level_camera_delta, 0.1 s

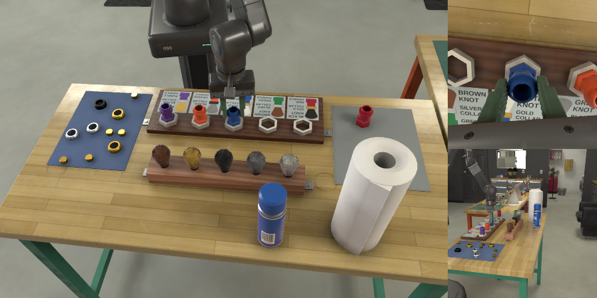R -21 730 731, 0 100 0, -100 0 -5, 35. Camera 1566, -5 77 64, 100 6 0

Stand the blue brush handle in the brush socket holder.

R500501501500500500517
